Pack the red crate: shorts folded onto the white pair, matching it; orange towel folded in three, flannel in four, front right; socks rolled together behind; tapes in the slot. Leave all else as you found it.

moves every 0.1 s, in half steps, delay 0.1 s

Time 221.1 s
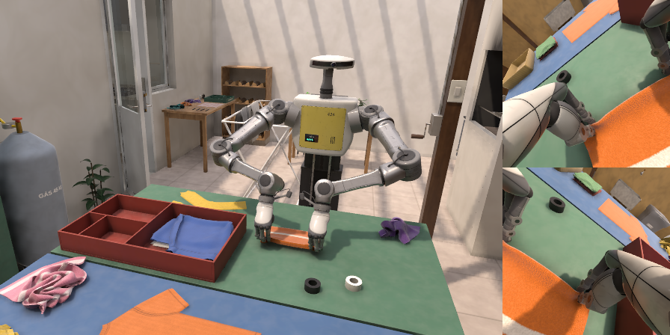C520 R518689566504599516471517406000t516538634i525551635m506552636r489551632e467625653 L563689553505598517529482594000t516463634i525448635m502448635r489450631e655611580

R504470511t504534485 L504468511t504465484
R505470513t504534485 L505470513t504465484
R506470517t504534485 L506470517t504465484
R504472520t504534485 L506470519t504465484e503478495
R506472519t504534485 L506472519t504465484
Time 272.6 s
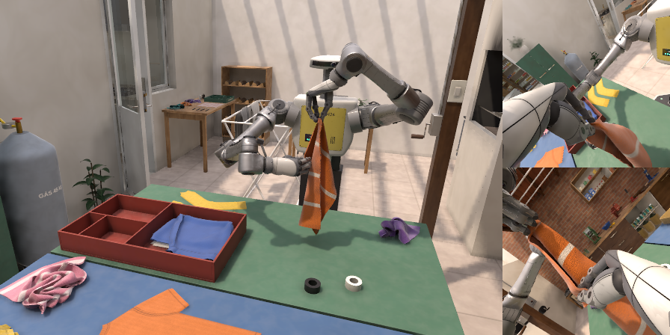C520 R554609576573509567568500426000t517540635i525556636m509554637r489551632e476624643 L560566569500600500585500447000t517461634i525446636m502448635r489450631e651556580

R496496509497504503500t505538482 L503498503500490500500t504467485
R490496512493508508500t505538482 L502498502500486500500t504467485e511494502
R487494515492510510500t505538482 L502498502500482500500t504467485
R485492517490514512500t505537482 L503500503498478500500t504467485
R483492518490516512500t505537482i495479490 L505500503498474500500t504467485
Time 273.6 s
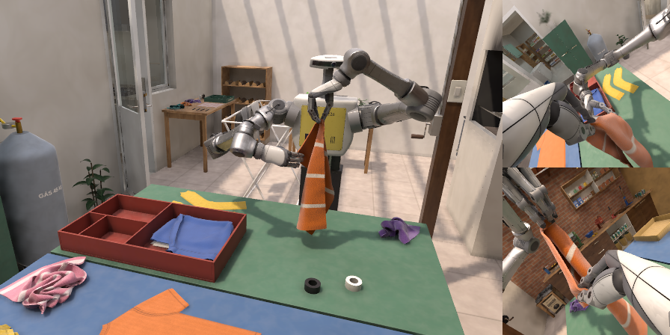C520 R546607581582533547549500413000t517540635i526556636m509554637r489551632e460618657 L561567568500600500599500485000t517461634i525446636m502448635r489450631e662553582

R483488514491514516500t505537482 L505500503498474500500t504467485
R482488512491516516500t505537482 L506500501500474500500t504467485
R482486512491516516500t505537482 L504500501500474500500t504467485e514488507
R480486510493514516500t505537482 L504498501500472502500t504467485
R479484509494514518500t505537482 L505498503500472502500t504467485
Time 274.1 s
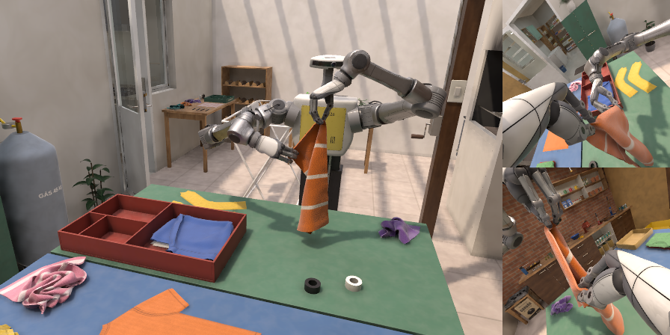C520 R541605583581549532537500407000t517541635i526556636m509555637r489551632e452609666 L562567568500600500600500510000t517461634i525446636m502448635r489450631e667550584

R481482506494516518500t505537482i494480490 L505502503500474500500t504467485
R481482506494516518500t505537482e480456523 L506502501498474500500t504467485
R481482506494516520500t505537482 L506500501498474500500t504467485
R481480506494516520500t505537482i493481491 L504498501500474500500t504467485
R482478504496516519500t505537482 L504500501500472500500t504467485
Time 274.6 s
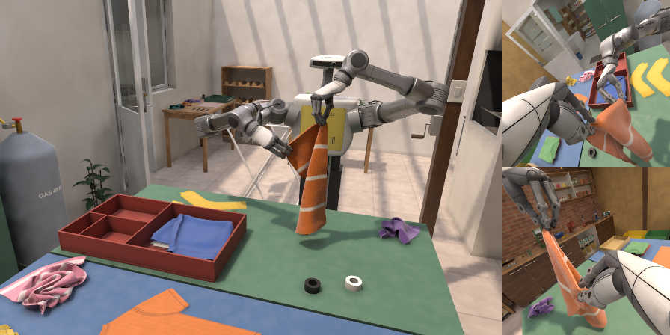C520 R535601583575564517522500403000t517541635i527555636m509555637r489551632e447597672 L563568568500600500594500534000t517461634i525446636m502448635r489450631e669548586

R482478502496514519500t505537482 L506500501500472500500t504467485
R484478501496514521500t505537482 L506500501500474500500t504467485
R486478501496516521500t505537482 L506500501500474500500t504467485
R485476499496516521500t505537482 L506502501500472500500t504467485
R483474497498516521500t505537482 L505502503498472500500t504467485
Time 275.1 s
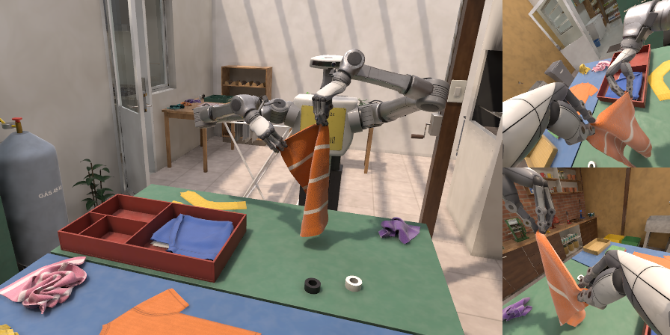C520 R529596582563577505508500400000t517541635i527555636m509555637r489551632e445587674 L563569568500600500582500557000t517461634i525446636m502448635r489450631e670545587

R485472497499516523500t505537482 L505500503498472500500t504467485
R485472495499516523500t505537482 L506500501500474500500t504467485e493484506
R487472495501516524500t505537482 L506500501500474500500t504467485
R491470496501514524500t505537482 L506502501500474498500t504467485
R494468499501514524500t505537482 L505502503500474498500t504467485
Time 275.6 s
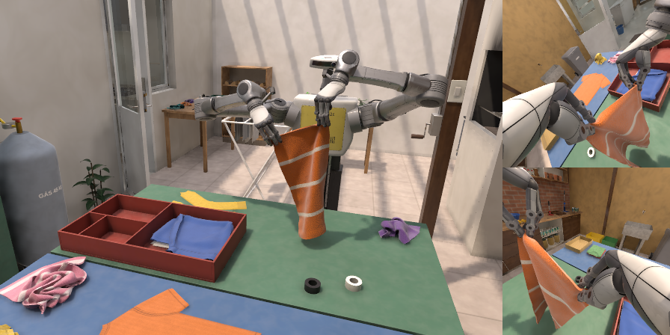C520 R524589580546589497494500400000t517541635i527555636m509555637r489551632e447577671 L564570567500600500565500576000t517461634i526446636m502448635r489450631e668541589

R496468501501514524500t505537482 L504502501500476500500t504467485
R498468502503514524500t505537482 L504502501498478500500t504467485
R501468504503512524500t505537482 L507502503498478500500t504467485
R503466503503512526500t505537482 L507502503500478500500t504468485
R503466503505512525500t505537482i493482491 L506502501500478500500t504468485
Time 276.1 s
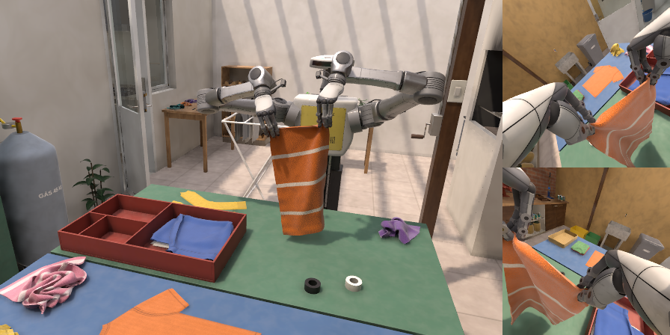C520 R522581580525597495481500402000t517541635i527554636m509555638r489551632e452566664 L565571567500600500547500588000t517461634i526446636m502448635r489450631e666539589

R502466502505512525500t505537482 L504502501500480500500t504468485
R502466502505510523500t505537482 L504502501500482500500t504467485
R505468503505508522500t505537482i494481491 L504500501500484498500t504467485
R505474503506506517500t505536482 L505500503500488500500t504468485
R504480501505506513500t505536482 L505500503500490500500t504468485
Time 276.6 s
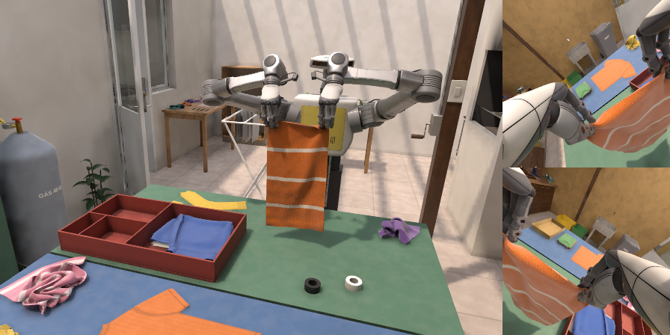C520 R521574580505600499473500404000t517541635i526555636m509555638r489551632e459556656 L566571567500600500533500595000t517461634i526446636m502448635r489450631e663537589

R504486501502504510500t505537482 Lt504468485
Rt505537482 Lt504468485
R501496504500500502500t505536482 L500498502500498500500t504468485
Rt505536482 Lt504468485
Rt505536482 Lt504468485
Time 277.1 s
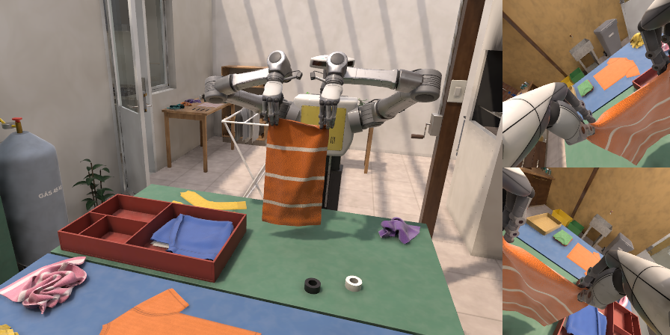C520 R521572581500600500471500404000t517541635i526555636m509555638r489551632e461554655 L566572567500600500529500596000t517461634i526446636m502448635r489450631e663537590

Rt505537482 Lt504468485
Rt505537482 Lt504468485
Rt505536482 Lt504468485 B498500500
Rt505536482 Lt504468485 B489500500
Rt505536482 Lt504468485 B475500500
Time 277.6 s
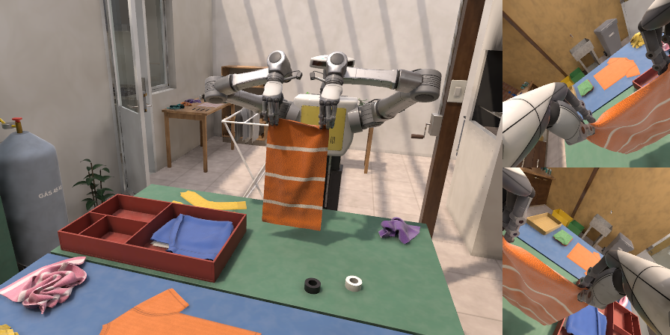C520 R522573581501600500471501404000t517541635i526555636m509555638r489551632e461554657 L566572567500600500529499596000t517461634i526446636m502448635r489450631e663537591

Rt505537482 L505494513498500500500t504468485 B460500501
Rt505537482 Lt504468485 B449500501
Rt505536482 Lt504468485 B443500501
Rt505536482 Lt504468485 B441501501
Rt505536482 Lt504468485 B443501501
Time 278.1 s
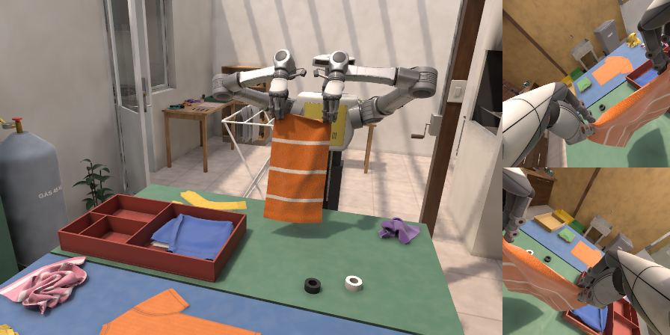C520 R531571609500600500471500404000t517541635i526555636m509555638r489551632e470553682 L575571595500600499529501596000t517461634i526446636m502448635r489450631e672537617

Rt505537482 Lt504468485 B450500501
Rt505537482 Lt504468485 B460500501
Rt505536482 Lt504468485 B472500500
Rt505536482 Lt504468485 B487500500
Rt505536482 Lt504468485
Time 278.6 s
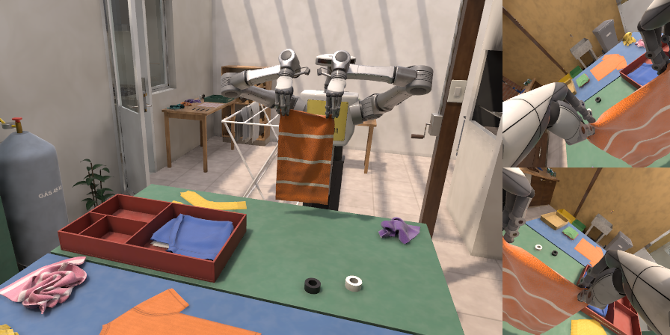C520 R537571626500600500472500404000t517541635i526555636m509555638r489551632e476554699 L581571613500600499529501596000t517461634i526446636m502448635r489450631e677537635

Rt505536482 Lt504468485
Rt505536482 Lt504468485
Rt505536482 L504494509t504468485
Rt505536482 Lt504468485
Rt505536482 Lt504468485
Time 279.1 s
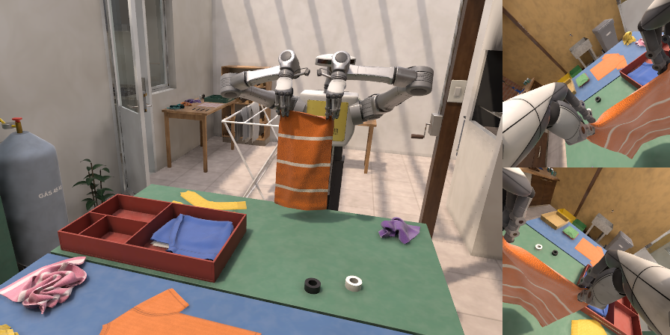C520 R536572625500600500472500404000t517541635i526555636m509555638r489551632e475554699 L581572612500600500529500596000t517461634i526446636m502448635r489450631e677537635

Rt505536482 Lt504468485
Rt505536482 Lt504468485
Rt505536482 Lt504468485
Rt505536482 Lt504468485
Rt505536482 Lt504468485
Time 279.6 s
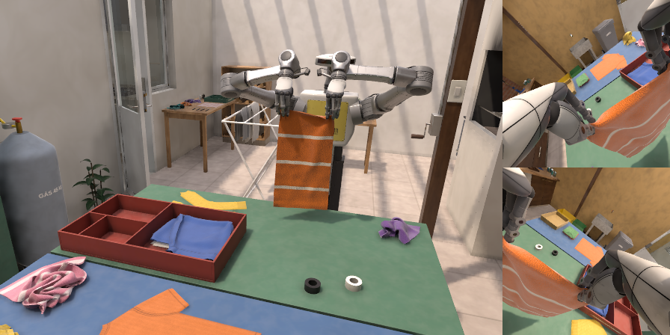C520 R536572624501600500472500404000t517541635i526555636m509555638r489551632e475554699 L581572611500600500529500596000t517461634i526446636m502448635r489450631e677537635

R504496509t505536482 L504496509500500500500t504468485
R504500511502500500500t505536482 L504500511502500500500t504468485
R503502516504500499500t505536482 L505502515504500499500t504468485
R504502520506500499500t505536482 L506502519506500499500t504468485
R507500525506500499500t505536482 L507500525506500499500t504468485
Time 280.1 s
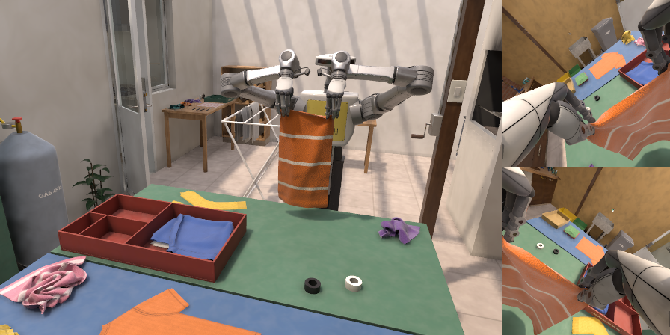C520 R537573628501600502472503404000t517541635i526555636m509555638r489551632e475553700 L582572614501600502529498596000t517461634i526446636m502448635r489450631e678537635

R511500530508500498500t505536482 L509502531508500498500t504467485
R509502533508502498500t505537482 L509502533507500496500t504467485
R509502533508502498500t505537482 L509502531507500496500t504468485
R509502531508500498500t505536482e497486513 L509504531508500498500t504468485
R511502530508500498500t505536482e496474521 L509504531508500498500t504467485
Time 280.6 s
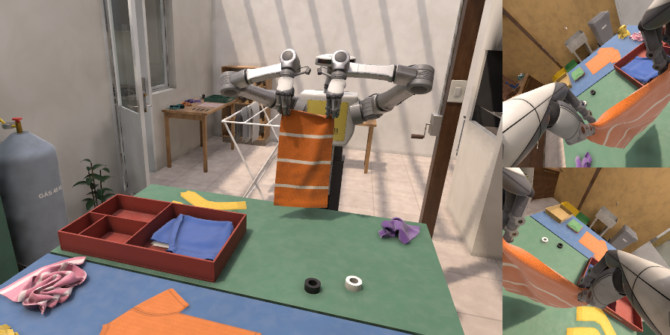C520 R539574636503600509471509405000t517541635i526555636m509555638r489551632e474551702 L584574622503600509529491595000t517461634i526446636m502448635r489450631e679536636

R511502530508500498500t505537482e497478517 L509502531508500498500t504467485
R509502533508500498500t505537482 L509502531507500496500t504467485
R509504533509500496500t505537482 L509504531509500496500t504467485
R509504531509500496500t505536482 L509504531510500498500t504467485
R508502527508500498500t505536482 L508504527508500498500t504467485
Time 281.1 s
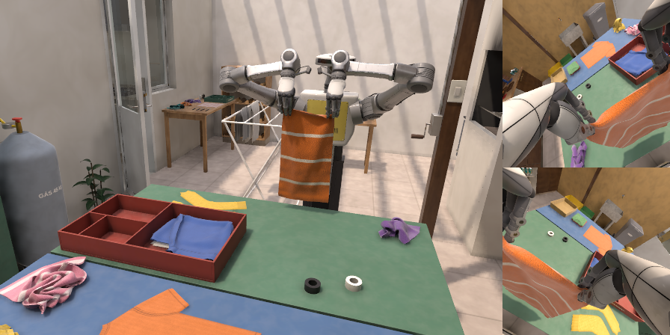C520 R541575644505599516471517406000t517541635i526555636m509555638r489551632e473547706 L586575630505599516529483594000t517461634i526446636m502448635r489450631e679535636

R507500523506500499500t505537482 L507502523506500499500t504467485
R506500519504502499500t505537482 L506500519t504467485
R505500515504500499500t505537482 L505500513504502499500t504467485
Rt505536482 L504500509t504467485
Rt505536482 Lt504467485
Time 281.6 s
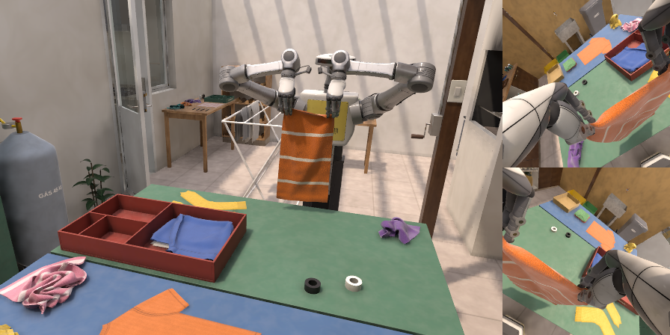C520 R542576648506598520471521406000t517541635i526555636m509555638r489551632e473547707 L587575635506598520529479593000t517461634i526446636m502448635r489450631e680534637

Rt505537482 Lt504467485
Rt505537482 Lt504467485
R503498503t505536482 Lt504467485
Rt505536482 Lt504467485
Rt505537482 Lt504467485
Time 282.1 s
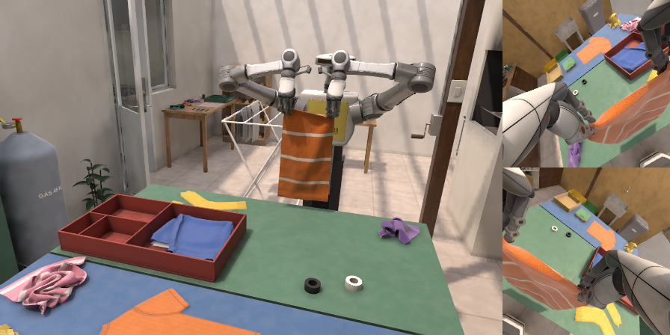C520 R542576648506598520472521406000t517541635i526555636m509555638r489551632e473547707 L587575635506598520529479593000t517461634i526446636m502448635r489450631e680534637

Rt505537482 Lt504467485
Rt505536482 Lt504467485
Rt505536482 Lt504467485
Rt505536482 Lt504467485
Rt505537482 Lt504467485
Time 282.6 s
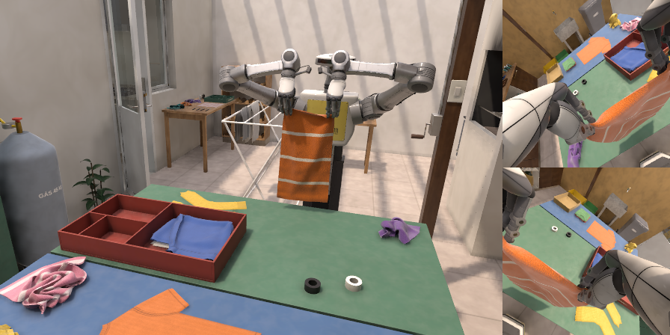C520 R542576648506598520472521406000t517541635i526555636m509555638r489551632e473547707 L587575635506598520529479593000t517461634i526446636m502448635r489450631e680534637

Rt505537482 Lt504467485
Rt505536482 Lt504467485
Rt505536482 Lt504467485
Rt505536482 Lt504467485
Rt505537482 Lt504467485
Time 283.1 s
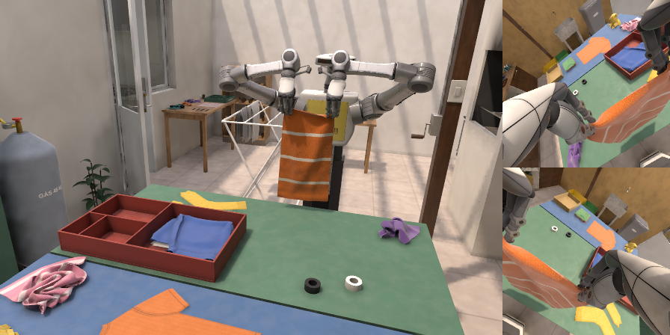C520 R542576648506598520472521406000t517541635i526555636m509555638r489551632e473547707 L587576635506598520529479593000t517461634i526446636m502448635r489450631e680534637

Rt505537482 Lt504467485
Rt505536482 Lt504467485
Rt505536482 Lt504467485
Rt505536482 Lt504467485
Rt505537482 Lt504467485
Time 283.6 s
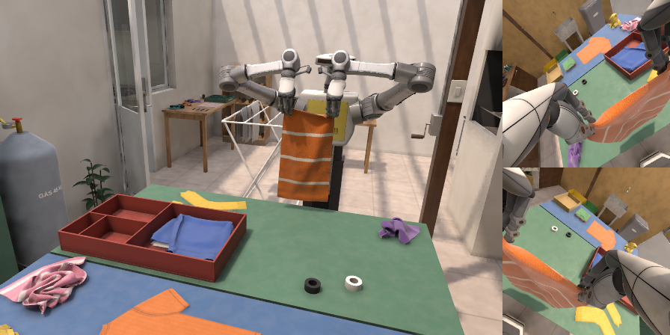C520 R542576648506598520472521406000t517541635i526555636m509555638r489551632e473547707 L587575635506598520529479593000t517461634i526446636m502448635r489450631e680534637

Rt505537482 Lt504467485
Rt505536482 Lt504467485
Rt505536482 Lt504467485
Rt505536482 Lt504467485
Rt505537482 Lt504467485
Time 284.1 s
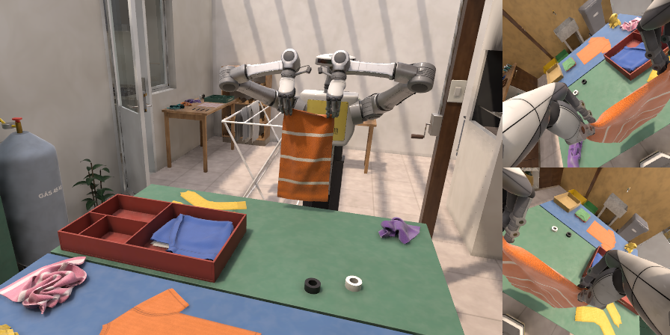C520 R542576648506598520472521406000t517541635i526555636m509555638r489551632e473547707 L587575635506598520529479593000t517461634i526446636m502448635r489450631e680534637

Rt505537482 Lt504467485
Rt505536482 Lt504467485
Rt505536482 Lt504467485
Rt505536482 Lt504467485
Rt505537482 Lt504467485
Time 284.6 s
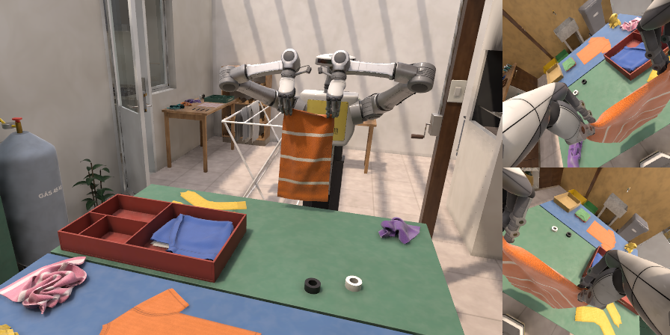C520 R542576648506598520472521406000t517541635i526555636m509555638r489551632e473547707 L587576635506598520529479593000t517461634i526446636m502448635r489450631e680534637

Rt505537482 Lt504467485
Rt505536482 Lt504467485
Rt505536482 Lt504467485
R500502502t505536482 L500502500t504467485
R500506498t505537482 L500506498t504467485
R499512494t505537482 L499512494498498498500t504467485
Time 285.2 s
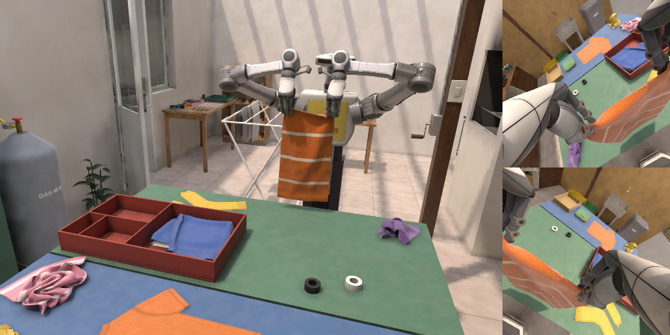C520 R542576648506598520472521406000t517541635i526555636m509555638r489551632e473547707 L587576634506598520529479593000t517461634i526446636m502448635r489450631e680535636

R498518490498502500500t505536482 L498518490t504467485
R497522486t505536482 L497522484498500500500t504467485
R496526482498500500500t505536482 L496526480t504467485
R495526477t505537482 L495528478496500501500t504467485
R493526475496500501500t505537482 L493526477t504467485
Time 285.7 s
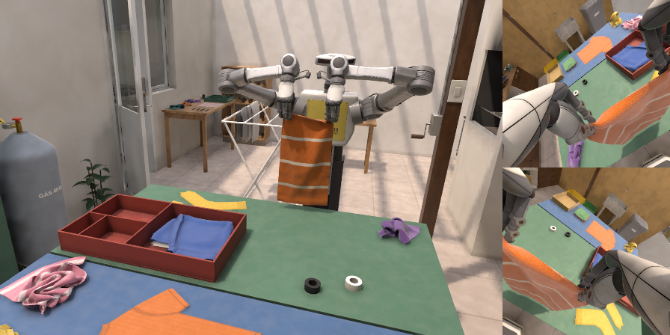C520 R541582644506598519471520406000t517541635i526555636m509555638r489551632e472551705 L585582630506598519529480594000t517461634i526446636m502448635r489450631e678539634

R491522475t505536482 L492522473t504467485
R490520473t505536482 L492520471498500502500t504467485
R491518469498500500500t505536482 L491518469497500503500t504467485
R493518467497500503500t505536482 L493518469t504467485
R493518469t505536482 L493518469496500501500t504467485e492514493
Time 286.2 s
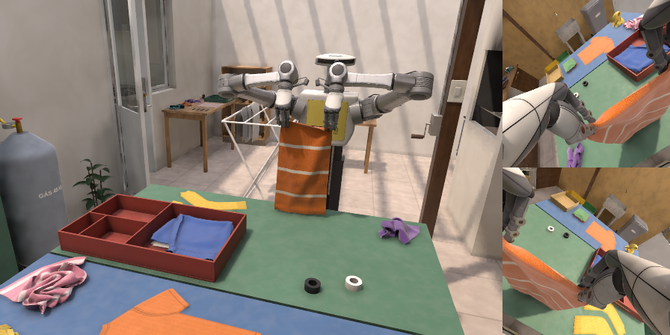C520 R538588635505598517471518406000t517541635i526555636m509555638r489551632e472556702 L583588621506598517529482594000t517461634i526446636m502448635r489450631e677544631

R491518469496500501500t505536482 L491518469t504467485
R490518472t505536482 L492518471496498501500t504467485
R490520472496500501500t505536482 L492520471t504467485
R492522471t505536482 L492522471496500501500t504467485
R494520471496500501500t505536482 L492522471t504467485
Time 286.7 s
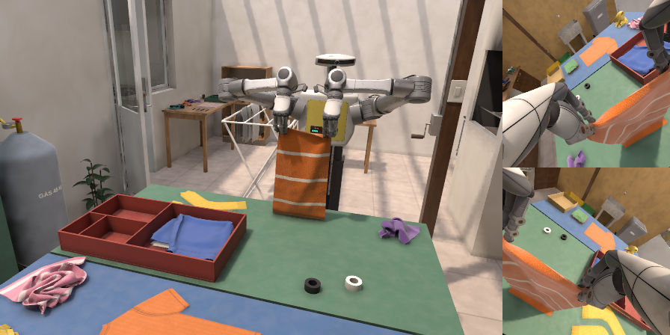C520 R535594626504599515471516406000t517541635i526555636m509555638r489551632e473561699 L580594613505599515528485595000t517461634i526446636m502448635r489450631e675548629

R494522473496500501500t505536482 L494522471497500503500t504467485
R492522473496500501500t505536482 L494522473t504467485
R492522473t505536482 L494522473497500503500t504467485
R492524473496502501500t505536482 L493522475t504468485
R493524475t505536482e506512489 L492524473496500501500t504468485
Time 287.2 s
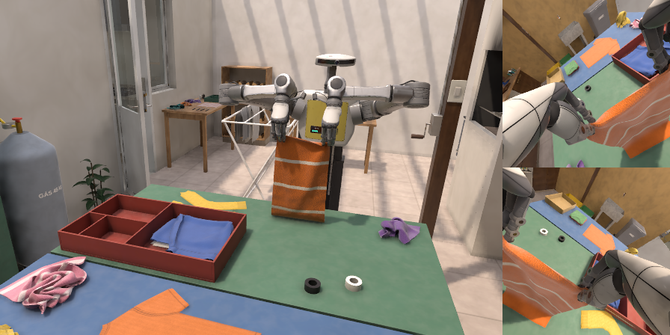C520 R533600618504599513471513405000t517541635i526555636m509555638r489551632e474566696 L577600604504599512529487595000t517461634i526446636m502448635r489450631e673553627

R493524475496500501500t505536482 L492524473t504467485
R492524473t505536482 L495524475496500501500t504467485
R492524473496500501500t505536482 L495524475t504467485
R493524475t505536482 L492526473497500503500t504468485
R493526475496500501500t505536482 L492526473t504468485
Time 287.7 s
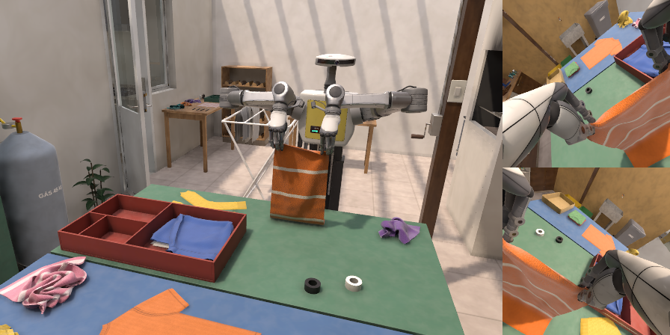C520 R530607610503599510470511405000t517541635i526555636m509555638r489551632e475570693 L575607596504599510529489595000t517461634i526446636m502448635r489450631e671558625

R495524475t505536482 L495526475496500501500t504468485e489516494
R493524475496500501500t505536482 L495524475t504467485
R493524475t505536482 L493522475t504467485
R493526475496500501500t505536482 L493526475498500502500t504468485
R493526475t505536482 L495526475497500503500t504468485
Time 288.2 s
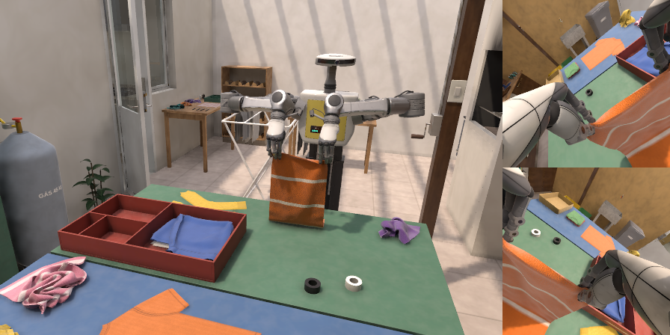C520 R528615602503600508470509405000t517541635i526555636m509555638r489551632e476575691 L573615588503600508529491595000t517461634i526446636m502448635r489450631e668563624

R493526475497500503500t505536482 L495526475t504468485
R493524475t505536482 L493524475496500501500t504467485
R495524477496500501500t505536482 L493526477t504468485
R493526477t505536482 L495526477496498501500t504468485
R493526475t505536482 L495526475t504468485
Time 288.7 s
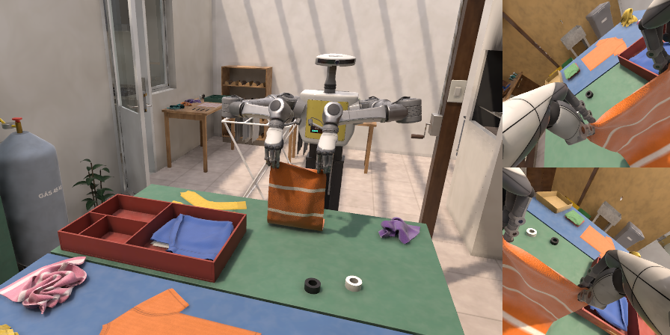C520 R526622595502600506471506405000t517541635i526555636m509555638r489551632e478580688 L571622581503600506529493595000t517461634i526446636m502448635r489450631e665568623

R495526475498500500500t505536482 L495526475t504468485
R493526475496500501500t505536482 L495526475496500501500t504468485
R493526475t505536482 L493526477t504468485
R493526477496500501500t505536482 L493526477t504468485
R493526477t505536482 L495526475498500502500t504468485e481520498
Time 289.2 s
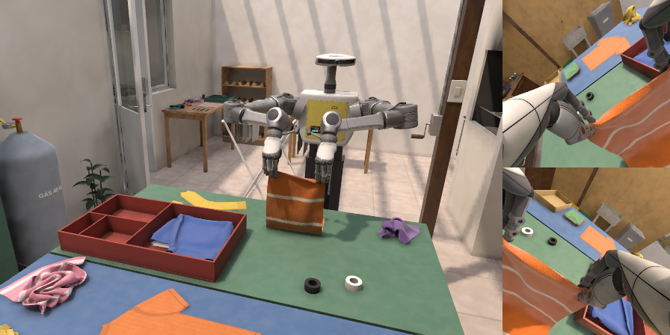C520 R523630587502600505471505405000t517541635i526555636m509555638r489551632e481585685 L568630573502600504529495596000t517461634i526446636m502448635r489450631e661574622

R493526477t505536482 L493528477497500503500t504468485e479518498
R495526477496500501500t505536482e515514484 L495526477t504468485
R493526477t505536482 L495526477t504468485
R493526477t505536482 L493526477496500501500t504468485
R493528477498500500500t505536482 L493528477t504468485
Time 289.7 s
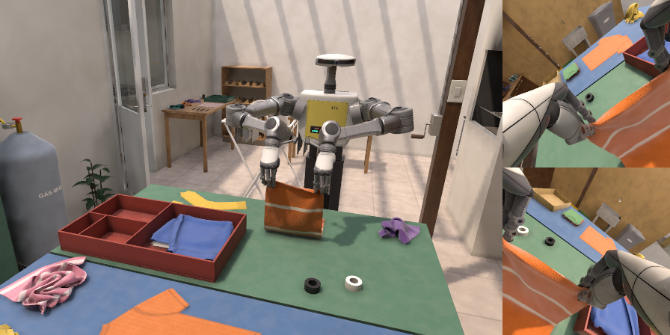C520 R521638580501600503471503404000t517541635i526555636m509555638r489551632e484589682 L566638566501600503529497596000t517461634i526446636m502448635r489450631e657578622

R493528477496500501500t505536482 L495528477t504468485
R493528477t505536482 L495528477498500502500t504468485
R495528477t505536482 L495528477497500503500t504468485
R493526479497502503500t505536482 L495528477t504468485
R494526481t505536482 L496526480t504468485
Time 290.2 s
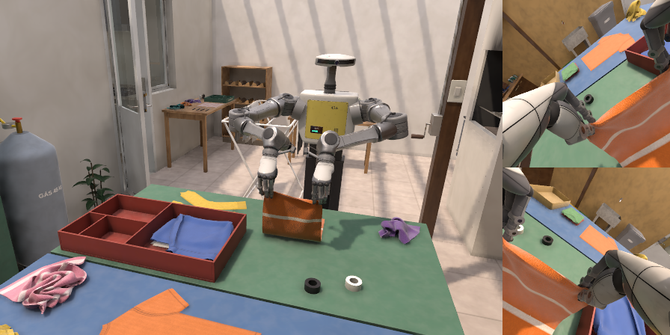C520 R519646573501600502470502404000t517541635i526555636m509555638r489551632e488594679 L564646559501600501529499596000t517461634i526446636m502448635r489450631e652585622

R494522483t505536482 L496522482496500501500t504468485
R497518486t505536482 L497518486t504468485
R498512492498500500500t505536482 L500512490t504468485
R499506496t505536482 L499506496t504468485
Rt505536482 Lt504468485
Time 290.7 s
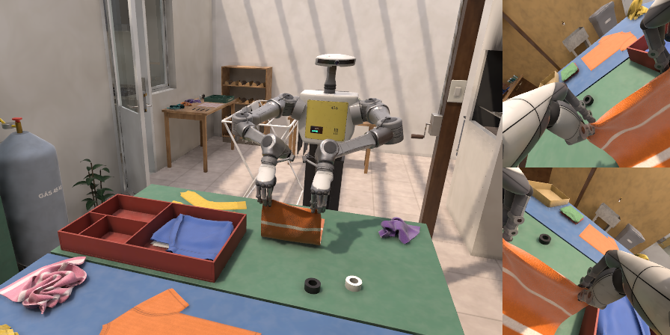C520 R517652569500600500470500405000t517541635i526555636m509555638r489551632e491597677 L563651554500600500529500596000t517461634i526446636m502448635r489450631e649589622

R500498502t505536482 Lt504468485
Rt505536482 L503498503t504468485
Rt505536482 Lt504468485
Rt505536482 Lt504468485
Rt505536482 Lt504468485
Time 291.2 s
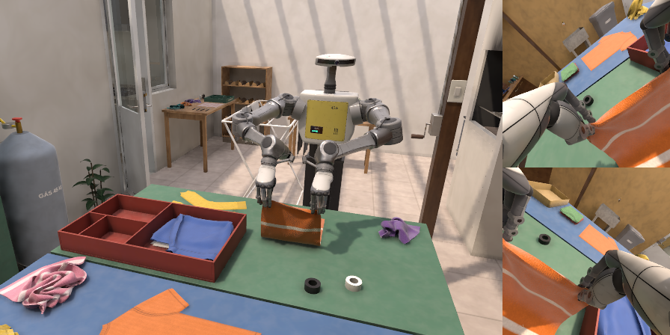C520 R517652569500600500470500405000t517541635i526555636m509555638r489551632e491597677 L563652554500600500529500596000t517461634i526446636m502448635r489450631e649589622

Rt505536482 Lt504468485
Rt505536482 Lt504468485
Rt505536482 Lt504468485
Rt505536482 Lt504468485
Rt505536482 Lt504468485
R500500500t505536482 L500502500t504468485
R499504496t505536482 L499506496t504468485
R498510492498498500500t505536482 L498510492t504468485
R497512488t505536482 L498512490498500500500t504468485
R497516486496500501500t505536482 L496516489496500501500t504468485
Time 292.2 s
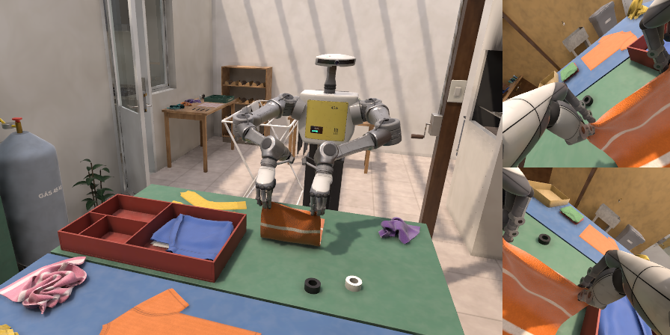C520 R517654567500600500471499404000t517541635i526555636m509555638r489551632e492599676 L562653553500600500529500596000t517461634i526446636m502448635r489450631e647590623

R497520486494500501500t505536482 L495520487495500503500t504468485
R497522488492500502500t505536482 L496524489493500504500t504468485
R496524489492500502500t505536482 L498526490492500502500t504468485
R498526490490500502500t505536482 L498526490490500502500t504468485e483522506
R498526490489500504500t505536482 L498526490489500504500t504468485
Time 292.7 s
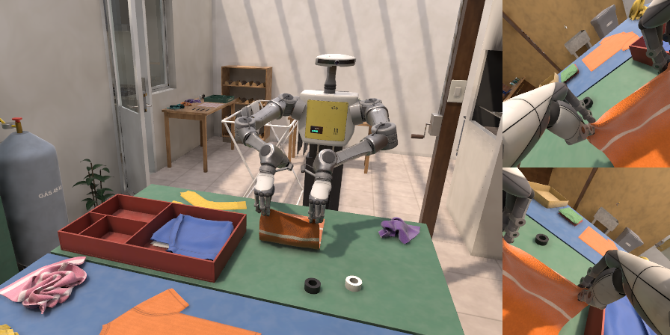C520 R515660562499600494471494405000t517542635i526555636m509555638r489551632e495604675 L560660549499600495529506595000t517460634i526446636m502448635r489450631e644596623

R499526494487500505500t505536482e508524500 L501526494487500505500t504468485
R502522500487500505500t505536482 L502524500487500505500t504468485
R505516513486500503500t505536482 L505516513487500505500t504468485
R507512525488500503500t505536482 L509512525489500504500t504468485
R511508534488500503500t505536483 L511508534489500504500t504468485
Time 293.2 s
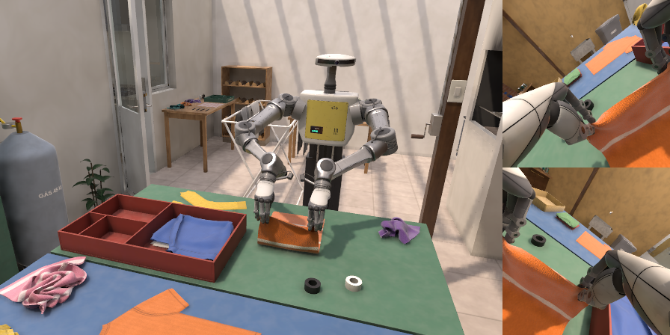C520 R515666562495598483471482406000t517542635i526555636m509555638r489551632e492610679 L560666548495598483529518594000t517460634i526446636m502448635r489450631e649602624

R512508538488500503500t505536483 L512510538489500504500t504468485
R511510534490500502500t505536482 L511510534491500504500t504468485
R511512530493500504500t505536482 L511514532492500502500t504468485e517516503
R509514531495500503500t505536483 L511512530494500501500t504468485
R509514531494500501500t505536483 L511514530494500501500t504468485
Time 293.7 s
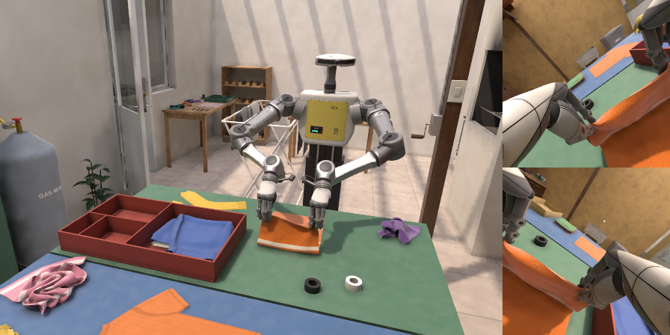C520 R518669570492596474472473408000t517542635i526555636m509555638r489551632e487617686 L563669556492596474528527592000t517460634i526445636m502448635r489450631e657606624

R510512528494500501500t505536483 L510512528495500503500t504468485
R510514528494500501500t505536483e493514514 L510512528495500503500t504468485
R510514528494500501500t505536482e493516516 L510514528494500501500t504468485
R510516528494500501500t505536482e496522517 L510516527494500501500t504468485
R510516527494500501500t505536482 L508516527496500501500t504468485
